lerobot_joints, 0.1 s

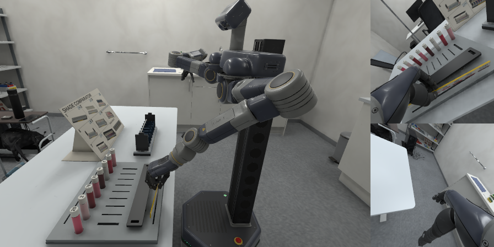R joints 40 102 85 86 -65 -93 -84, 222 -671 266, 0 0 -100, 77 -64 0, 96, tips 15 -12 123, 21 106 124, 4 106 125, -13 107 122, -28 104 102. L joints 99 99 -131 120 20 -18 71, 359 376 60, 9 0 -100, -100 0 -9, 0, tips 15 -39 124, 24 -53 126, 6 -54 125, -10 -42 56, -22 -42 51. Torso joints 515. Base. Camera 288 955 550, -3 -92 -38, -100 2 4
{"right_j1.pos": 39.6, "right_j2.pos": 102.3, "right_j3.pos": 85.1, "right_j4.pos": 86.2, "right_j5.pos": -64.8, "right_j6.pos": -92.7, "right_j7.pos": -84.1, "right_grip.pos": 100, "right_thumb_x.pos": 15.0, "right_thumb_y.pos": -12.0, "right_thumb_z.pos": 123.1, "right_index_x.pos": 21.1, "right_index_y.pos": 105.7, "right_index_z.pos": 124.2, "right_middle_x.pos": 4.0, "right_middle_y.pos": 106.3, "right_middle_z.pos": 125.3, "right_ring_x.pos": -12.5, "right_ring_y.pos": 106.7, "right_ring_z.pos": 121.6, "right_little_x.pos": -28.1, "right_little_y.pos": 104.4, "right_little_z.pos": 102.2, "left_j1.pos": 99.1, "left_j2.pos": 98.9, "left_j3.pos": -131.0, "left_j4.pos": 119.8, "left_j5.pos": 20.2, "left_j6.pos": -18.3, "left_j7.pos": 71.5, "left_grip.pos": 0, "left_thumb_x.pos": 14.5, "left_thumb_y.pos": -38.8, "left_thumb_z.pos": 123.9, "left_index_x.pos": 23.9, "left_index_y.pos": -52.8, "left_index_z.pos": 125.6, "left_middle_x.pos": 6.1, "left_middle_y.pos": -54.2, "left_middle_z.pos": 124.8, "left_ring_x.pos": -10.3, "left_ring_y.pos": -42.3, "left_ring_z.pos": 55.7, "left_little_x.pos": -21.9, "left_little_y.pos": -41.6, "left_little_z.pos": 51.0, "t1.pos": 515.3, "forward.pos": 0.0, "left.pos": 0.0, "turn_left.pos": 0.0}

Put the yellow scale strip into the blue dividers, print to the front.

{"right_j1.pos": 39.6, "right_j2.pos": 102.3, "right_j3.pos": 85.1, "right_j4.pos": 86.2, "right_j5.pos": -64.8, "right_j6.pos": -92.6, "right_j7.pos": -84.1, "right_grip.pos": 100, "right_thumb_x.pos": 14.9, "right_thumb_y.pos": -12.0, "right_thumb_z.pos": 123.1, "right_index_x.pos": 21.1, "right_index_y.pos": 105.6, "right_index_z.pos": 124.3, "right_middle_x.pos": 3.9, "right_middle_y.pos": 106.3, "right_middle_z.pos": 125.3, "right_ring_x.pos": -12.6, "right_ring_y.pos": 106.7, "right_ring_z.pos": 121.6, "right_little_x.pos": -28.2, "right_little_y.pos": 104.3, "right_little_z.pos": 102.2, "left_j1.pos": 98.3, "left_j2.pos": 100.4, "left_j3.pos": -129.6, "left_j4.pos": 122.1, "left_j5.pos": 21.7, "left_j6.pos": -20.2, "left_j7.pos": 72.3, "left_grip.pos": 0, "left_thumb_x.pos": 15.7, "left_thumb_y.pos": -48.2, "left_thumb_z.pos": 120.9, "left_index_x.pos": 22.1, "left_index_y.pos": -47.2, "left_index_z.pos": 123.7, "left_middle_x.pos": 5.4, "left_middle_y.pos": -50.1, "left_middle_z.pos": 122.9, "left_ring_x.pos": -10.6, "left_ring_y.pos": -42.6, "left_ring_z.pos": 55.5, "left_little_x.pos": -21.5, "left_little_y.pos": -41.7, "left_little_z.pos": 50.8, "t1.pos": 515.3, "forward.pos": -0.1, "left.pos": 0.1, "turn_left.pos": 0.0}
